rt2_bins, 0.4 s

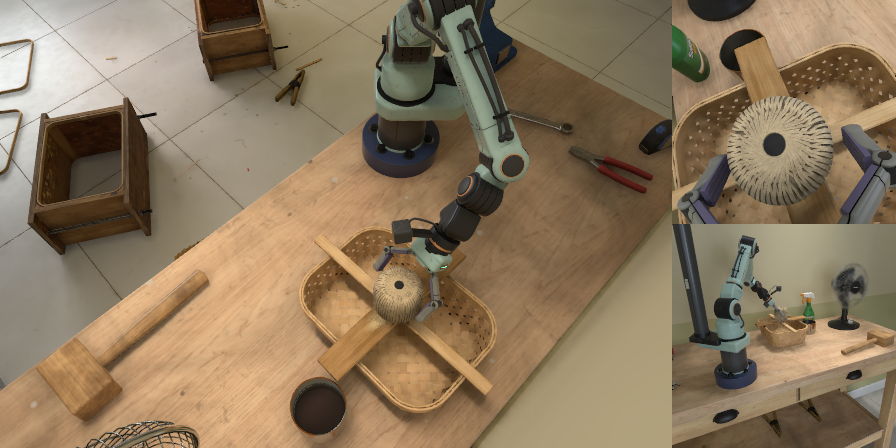R 430 -34 156, 37 -51 -78, -81 -58 0, 92. Camera 752 -95 854, -54 -4 -84, -2 100 -4

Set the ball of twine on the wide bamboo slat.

0 120 140 178 128 128 128 0
